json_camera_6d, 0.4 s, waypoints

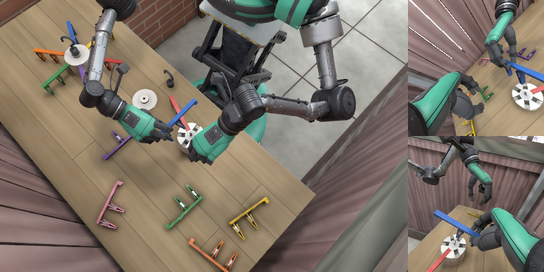R -111 -24 893, 53 18 83, 63 57 -53, 10, tips 15 34 125, 20 60 126, 4 58 126, -10 40 66, -21 39 60. L 4 37 833, 1 36 93, 84 -51 19, 28, tips 15 -26 124, 24 -68 125, 6 -68 125, -10 -40 66, -21 -39 60. Base. Camera 1023, 0 -35 -94
{"right": {"position": [-0.111, -0.024, 0.893], "rotation": [0.567, -0.802, -0.187, 0.628, 0.568, -0.532], "gripper": 0.010, "thumb": [0.015, 0.034, 0.125], "index": [0.020, 0.060, 0.126], "middle": [0.004, 0.058, 0.126], "ring": [-0.010, 0.040, 0.066], "little": [-0.021, 0.039, 0.060]}, "left": {"position": [0.004, 0.037, 0.833], "rotation": [-0.539, -0.786, 0.304, 0.842, -0.506, 0.186], "gripper": 0.028, "thumb": [0.015, -0.026, 0.124], "index": [0.024, -0.068, 0.125], "middle": [0.006, -0.068, 0.125], "ring": [-0.010, -0.040, 0.066], "little": [-0.021, -0.039, 0.060]}, "base": [0.000, 0.000, 0.000]}

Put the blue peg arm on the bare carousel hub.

{"right": {"position": [-0.110, -0.023, 0.892], "rotation": [0.567, -0.802, -0.187, 0.628, 0.568, -0.531], "gripper": 0.000, "thumb": [0.015, 0.045, 0.122], "index": [0.021, 0.054, 0.124], "middle": [0.004, 0.055, 0.124], "ring": [-0.010, 0.040, 0.066], "little": [-0.021, 0.039, 0.060]}, "left": {"position": [0.005, 0.037, 0.833], "rotation": [-0.539, -0.787, 0.302, 0.843, -0.506, 0.186], "gripper": 0.028, "thumb": [0.015, -0.026, 0.124], "index": [0.024, -0.068, 0.125], "middle": [0.006, -0.068, 0.125], "ring": [-0.010, -0.040, 0.067], "little": [-0.021, -0.039, 0.060]}, "base": [0.058, 0.013, 0.153]}
